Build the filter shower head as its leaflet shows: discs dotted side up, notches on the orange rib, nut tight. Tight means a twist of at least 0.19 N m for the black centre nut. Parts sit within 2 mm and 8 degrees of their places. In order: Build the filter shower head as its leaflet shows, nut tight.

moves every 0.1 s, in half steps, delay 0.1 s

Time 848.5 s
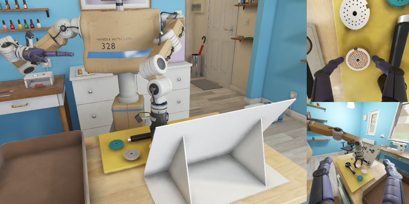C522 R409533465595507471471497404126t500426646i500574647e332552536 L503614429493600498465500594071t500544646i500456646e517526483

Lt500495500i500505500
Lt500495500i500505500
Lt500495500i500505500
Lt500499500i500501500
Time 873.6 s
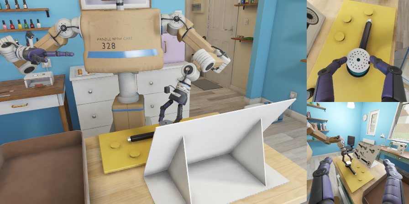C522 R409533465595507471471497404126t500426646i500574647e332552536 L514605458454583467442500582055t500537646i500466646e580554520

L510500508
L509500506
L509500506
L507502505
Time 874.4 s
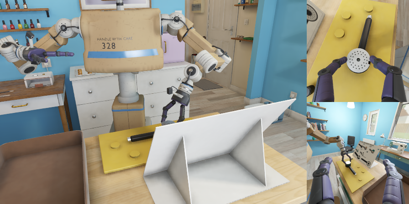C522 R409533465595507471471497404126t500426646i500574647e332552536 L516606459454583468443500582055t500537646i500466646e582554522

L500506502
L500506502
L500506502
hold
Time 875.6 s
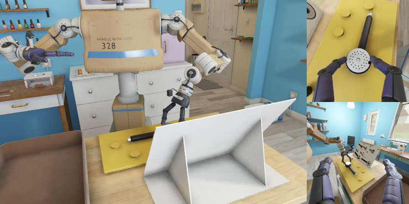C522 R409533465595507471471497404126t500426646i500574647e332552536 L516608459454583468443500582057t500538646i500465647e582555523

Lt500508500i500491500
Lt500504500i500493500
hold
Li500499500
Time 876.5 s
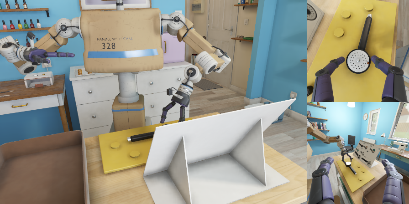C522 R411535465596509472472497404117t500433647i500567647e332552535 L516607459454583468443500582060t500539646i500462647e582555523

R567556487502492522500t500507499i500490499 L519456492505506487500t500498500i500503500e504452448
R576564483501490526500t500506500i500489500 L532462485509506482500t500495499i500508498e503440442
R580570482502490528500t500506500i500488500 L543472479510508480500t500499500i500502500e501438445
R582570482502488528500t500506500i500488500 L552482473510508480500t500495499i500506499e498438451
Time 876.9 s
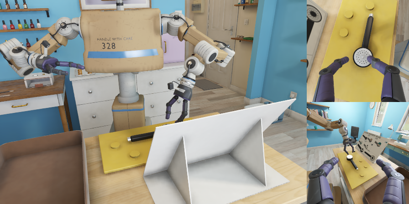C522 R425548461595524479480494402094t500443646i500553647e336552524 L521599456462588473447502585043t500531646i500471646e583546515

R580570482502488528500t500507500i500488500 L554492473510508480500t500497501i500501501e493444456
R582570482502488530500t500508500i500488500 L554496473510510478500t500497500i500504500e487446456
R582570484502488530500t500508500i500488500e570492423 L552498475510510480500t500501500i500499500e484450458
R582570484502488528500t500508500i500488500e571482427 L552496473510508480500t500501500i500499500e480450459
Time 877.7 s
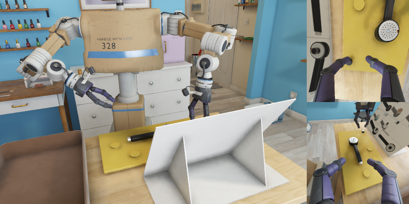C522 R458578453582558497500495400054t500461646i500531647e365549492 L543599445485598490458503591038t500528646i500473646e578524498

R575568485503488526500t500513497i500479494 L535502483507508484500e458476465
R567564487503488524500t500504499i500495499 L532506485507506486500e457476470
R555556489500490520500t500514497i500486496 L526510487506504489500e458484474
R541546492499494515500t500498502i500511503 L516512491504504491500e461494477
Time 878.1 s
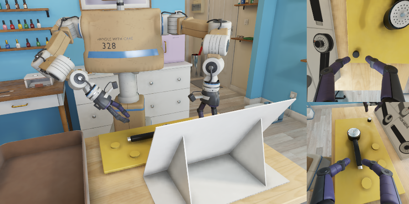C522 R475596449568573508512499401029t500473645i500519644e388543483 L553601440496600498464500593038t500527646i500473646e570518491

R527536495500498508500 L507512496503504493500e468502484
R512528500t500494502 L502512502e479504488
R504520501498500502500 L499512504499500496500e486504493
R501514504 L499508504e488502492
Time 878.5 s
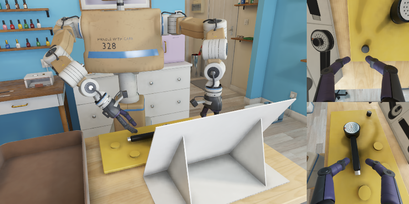C522 R480604447564576510515500401040t500471646i500527647e402538482 L555604439499600500466500594038t500527646i500473646e565517488

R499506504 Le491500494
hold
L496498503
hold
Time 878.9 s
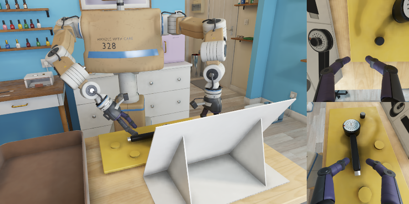C522 R480606447563577510515500401041t500471646i500528647e404538482 L555605439500600500466500594038t500527646i500473646e565517488

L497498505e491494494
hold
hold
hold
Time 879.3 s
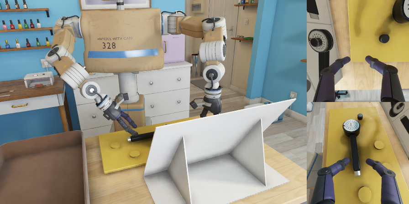C522 R480606447563577509515500401041t500471646i500528647e404538482 L555605439500600500466500594038t500527646i500473646e565515488

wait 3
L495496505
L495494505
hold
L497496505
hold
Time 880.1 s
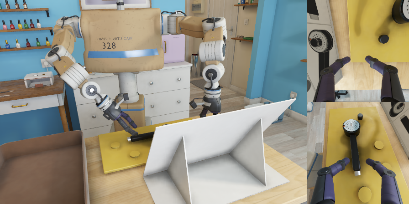C522 R480606447563577509515500401041t500471646i500528647e404538482 L554605439500600500466500594038t500527646i500473646e565515488

hold
L497482505500502500500
L492470510500508500500e500472500
L473464526500524500500e509460506
R497496505 L452466544500540500500e516464509
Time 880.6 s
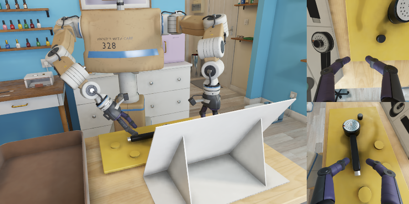C522 R480606447563577509515500401041t500471646i500528647e404538482 L553602440500600499470501595038t500527646i500473646e566513488

L441480553502546500500e509478504
L441496553502544502500e502490502
L448512547502540502500
L460516536502532502500
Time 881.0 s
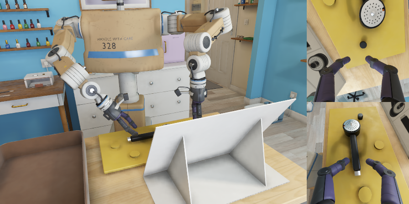C522 R480606447563577509515500401041t500471646i500528647e404538482 L542599450500600500502500600038t500527646i500473646e569507491

L476522523502522500500
L488522511500512500500
L495516505500506500500
hold
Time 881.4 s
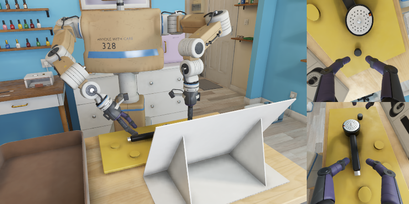C522 R480606447563577509515500401041t500471646i500528647e404538482 L538604454500600500516500599038t500527646i500473646e569509490

L498498502
L498498502
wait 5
L498498500
hold
hold
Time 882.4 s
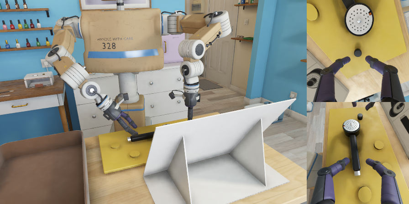C522 R480606447563577509515500401041t500471646i500528647e404538482 L538605454500600500517500599038t500527646i500473646e568510490

hold
R495506507 L496506503
R494518509 L496520503
R492530510 L496532503
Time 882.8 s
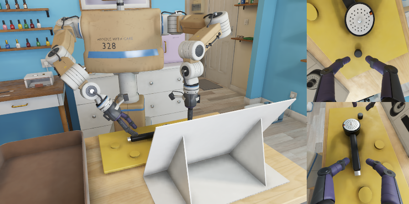C522 R480607447563577509515500401041t500471646i500528647e404539482 L537607454500600501517500599038t500527646i500473646e568511490

R491536508500502498500 L498536502498500500500
R495530505 L498530502
R495520505 L498520502
R497508505 L496508503
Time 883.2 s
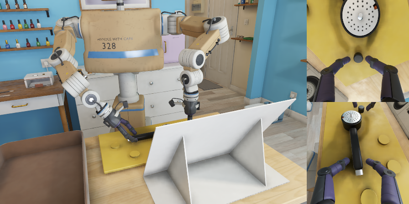C522 R479614448564576509514500401041t500471646i500528647e406542484 L537613454500600500516500599038t500527646i500473646e567515489

R497502507 L496502503
hold
L498498502
R497496505
hold
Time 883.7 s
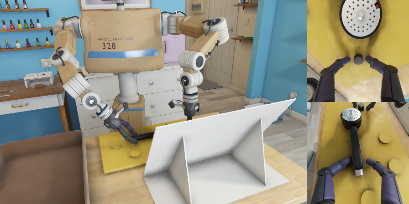C522 R479615448564576509514500401041t500471646i500528647e407542484 L537615454500600500517500599038t500527646i500473646e567517489

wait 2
L498496502
Rt500505500i500495500 Lt500489500i500511500
Lt500497499i500504499
Rt500505500i500495500 Lt500497500i500503500
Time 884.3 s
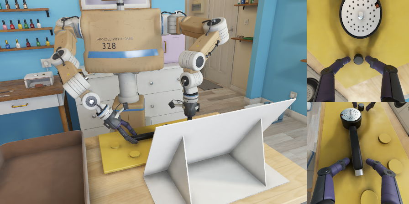C522 R480615448564576509514500401039t500472646i500527647e407541484 L537615454500600500517500599033t500525646i500475646e567517489

Ri500498500 Lt500496500i500504500
Rt500504499i500494499 Lt500496501i500503501
Rt500503500i500497500 Lt500496500i500504500
Rt500504499i500494499 Lt500499499
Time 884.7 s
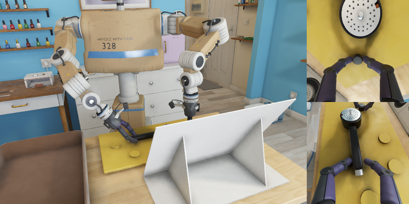C522 R480615448564576509514500401028t500477646i500522646e407541484 L537615454500600500517500599023t500519646i500480647e567517489

Rt500508498i500490497 Lt500495498i500508497
Rt500501500i500501500 Lt500493497i500512496
Rt500499501i500502501
Ri500503501 L498492502t500492497i500511496
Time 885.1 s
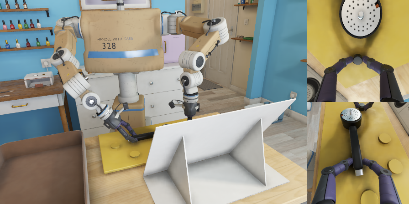C522 R480616448564576509514500401022t500480646i500518646e407542484 L537615454500600500517500599021t500519646i500481646e567517489

L498482502i500511496
Ri500501500 L496464503i500512496
Rt500501499i500499500 L493444504500496500500t500492498
Ri500499500 L477438507500492500500e495466495
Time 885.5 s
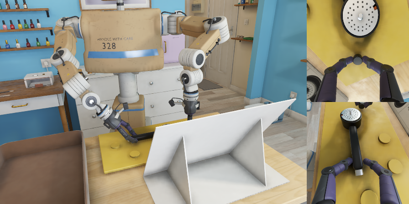C522 R480615448564576509514500401026t500478647i500521647e407541484 L537612454500600500516500599020t500518645i500482646e568515489

L450448514500490500500t500491497i500513495e478468490
L430466518500490500500t500490497i500514495e464482483
L427486521502490498500t500489496i500515494e455504478
L436498517502492500500e459510478
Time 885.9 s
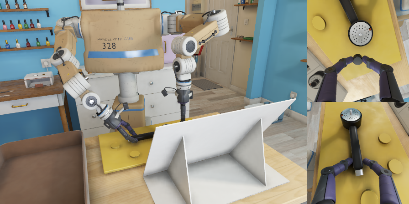C522 R480615448564576509514500401025t500479646i500520647e407542484 L528602456499600499510501599019t500518646i500482646e565508488

Rt500501500 L448502514500494500500
L464500511500496500500
L475498509
L487498505
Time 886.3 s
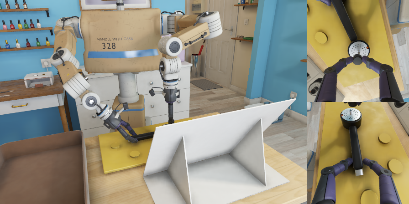C522 R479615448564576509514500401025t500479646i500520647e407541484 L518602458500600500505500600019t500518646i500482646e558510485

L495498503
hold
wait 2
L498496502500498500500
hold
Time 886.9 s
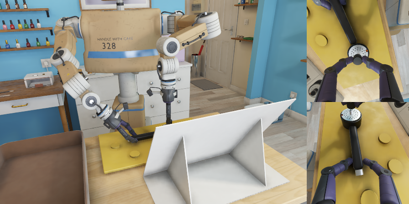C522 R479615448564576509514500401025t500479646i500520647e407541484 L516602459500600500505500600019t500518646i500482646e557510484

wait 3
L498498502
L496500503
L497502505
L497502505
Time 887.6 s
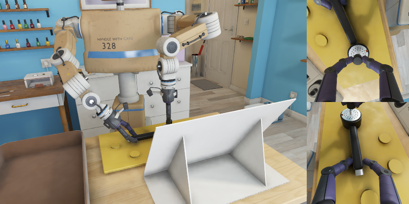C522 R479615448564576509514500401025t500479646i500520647e407541484 L516602459500600500504500600019t500518646i500482646e557510484

L497502505
Rt500501500 L497502505
L497504505
L496504503
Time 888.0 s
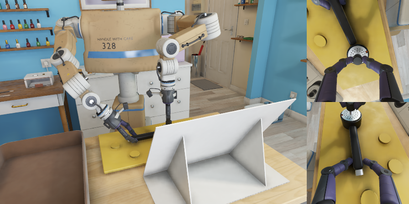C522 R479615448564576509514500401025t500479646i500520647e407541484 L515604459500600500504500600019t500518646i500482646e557511484

L498504502
L498504502
L498504502
L498502502
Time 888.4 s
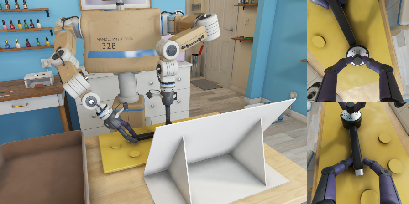C522 R479615448564576509514500401025t500479646i500520647e407541484 L515605459500600500504500600019t500518646i500482646e556512484

L498500502t500491497i500512496
L498500502t500495498i500508498
Li500506498
Li500507498
L498500502t500493498i500509497
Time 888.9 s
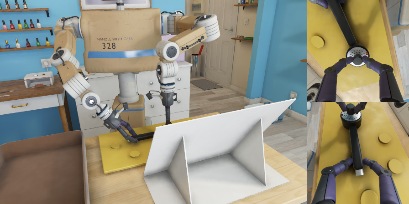C522 R479615448564576509514500401024t500479646i500520647e407541484 L515606459500600500504500600020t500518646i500482646e556513484

Lt500492498i500511497
L498496502t500491497i500513496
hold
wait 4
L498498502500506500500t500493497i500511496
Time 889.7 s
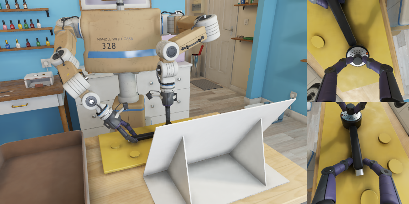C522 R479615448564576509514500401024t500479646i500520647e407541484 L515606459500600500504500600019t500518646i500482646e556513484

L498498502500516500500t500495498i500507498
Rt500500499 L498498502500534500500i500508498
L498498502498552500500t500494498
L498498502498578500500
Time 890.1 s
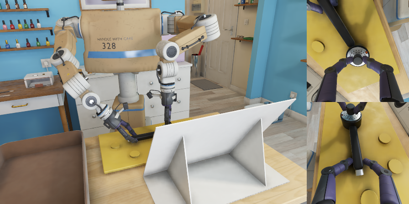C522 R479615448564576509514500401025t500479646i500520647e407541484 L515606459500600500522500598020t500518646i500482646e556512484

L498498502500598500500t500492498i500509497
Rt500500501 L498498502500608498500t500491497i500511496e485476495
L498498500500608500500t500490496i500513495
L498498500500608500500t500488496i500514495
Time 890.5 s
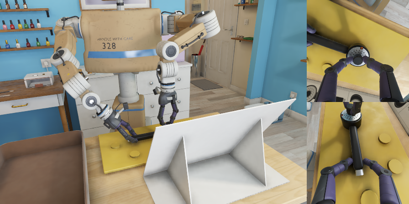C522 R480615448564576509514500401025t500479646i500520647e407541484 L515606460500600499574500567020t500519646i500482646e555509484

L498498502500612500500t500487495i500516494
L496498503500608500500t500486494i500517493
L496498503500610500500e485480497
L496496503500612500500t500486495
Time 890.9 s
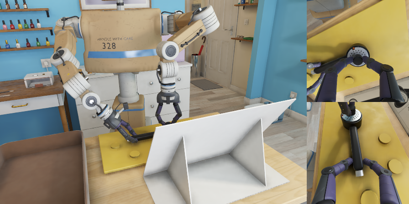C522 R480615448564576509514500401025t500479646i500520647e407541484 L515606459500600500599500484018t500518645i500483646e553506483

L496496503500610500500
L498498502498608500500e489494498
L498498502498608500500e498504498
L498496502500610498500e500508498
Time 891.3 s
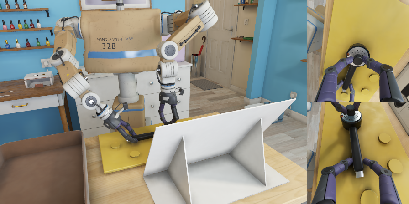C522 R479615448564576509514500401025t500479646i500520647e407542484 L515606459499600500557500418018t500518646i500483646e551502483

L498498502500612498500e500510498
L498498502500608500500
L499498504500608500500e496502499
L499498504500608500500
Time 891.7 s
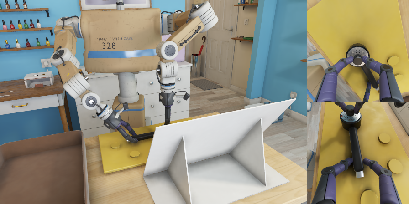C522 R480615447564576509514500401025t500479646i500520647e408541484 L515606459500600500480500402018t500518646i500483646e551502483

L499498504500610500500e502504500
L499498504500612500500
L499498504498610500500e502506500
L501496504498606498500
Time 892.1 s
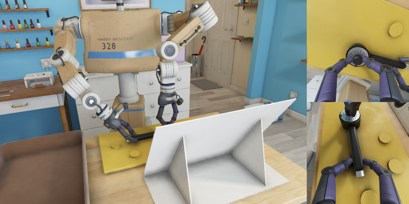C522 R479615447564576509514500401025t500479646i500520647e407542484 L515606459500600500415500447018t500518646i500483646e551502483

L501498504500610498500e498504498
L500498502500612500500
L498498502500610500500e498506498
L500496502500610500500
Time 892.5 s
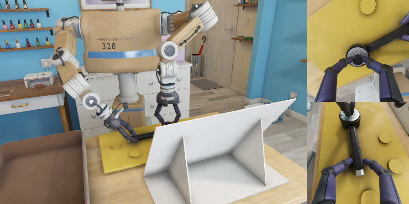C522 R479616448564576509514500401025t500479646i500520647e407542484 L515606459500600500403500524018t500518646i500483646e551502483

L500498502500604500500
L500498502500582500500
L498496502500552500500
L498496500498524500500
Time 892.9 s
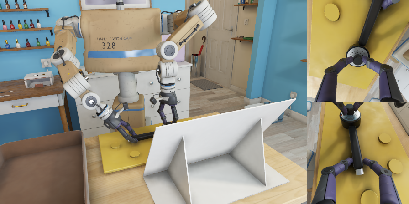C522 R479615448564576509514500401025t500479646i500520647e408541484 L515606460500600500438500579018t500518646i500483646e550500483

Lt500489496i500514495
L500498502500500500500t500493498i500509498
Lt500494498i500507498
hold
Lt500495498i500506498
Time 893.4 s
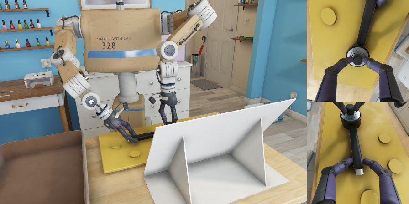C522 R479615448564576509514500401025t500479646i500520647e408541484 L515606459499600500444500583020t500518646i500482646e550500483

L498498502500496500500t500498499i500502499
L498498502500490500500t500501500i500499500
L498496502500476500500t500503500i500497500
L498496502500456500500t500505500i500495500
L498496502500426500500i500496500
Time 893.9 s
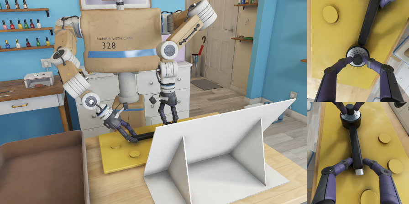C522 R479615448564576509514500401025t500479646i500520647e408541484 L515606459500600500436500577023t500520646i500480646e550500483

L498498502500402498500t500503500i500498500
L498498502500390500500
L498498502500386500500t500501500
L498496502500388500500
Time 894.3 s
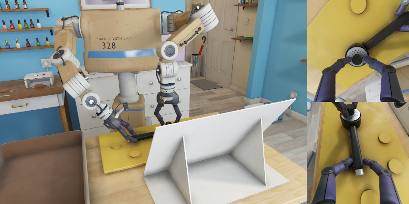C522 R479615448564576509514500401025t500479646i500520647e408541484 L515606459500600500402500521031t500524646i500476646e553504483

L498496502500388500500
L499498504500388500500
L498498502500386498500
L498496502500384500500
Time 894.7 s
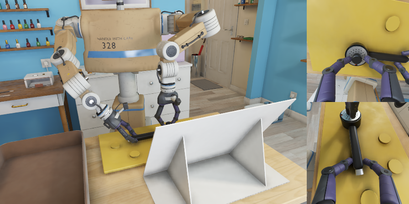C522 R479615448564576509514500401025t500479646i500520647e408541484 L515606459499600500418499443031t500524646i500476646e555509484

L498496502500386500500e500514498
L498498502500388500500
L496498503500386500500
L498498502500386500500e495510497
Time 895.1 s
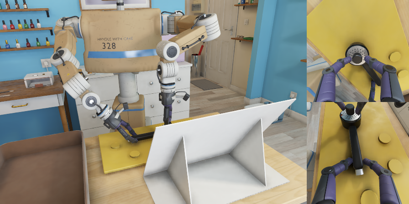C522 R479616448564576509514500401025t500479646i500520647e407541484 L515606459500600499488499401031t500524646i500476646e556513484

L498498502500388500500
L498496502500386500500e496494499
L499496504500388500500
L496496503500388500500e493498497
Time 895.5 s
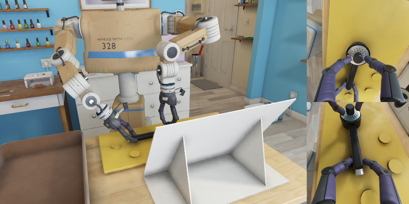C522 R479615448564576509514500401025t500479646i500520647e407541484 L515606459500600499566500425031t500524646i500476646e557514484

L498498502500386500500e496502499
L498496502500388500500e498500500
L498498502500388502500e498498498
L498498502500388502500
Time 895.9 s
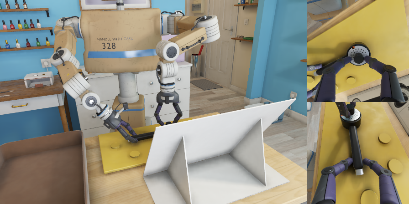C522 R479615448564576509514500401025t500479646i500520647e407541484 L515606459500600499600500499031t500524646i500476646e556514484

L498496502500384500500e498500500
L498496502500384500500
L498496502500394500500e498500500
L499498504500420500500e496494499
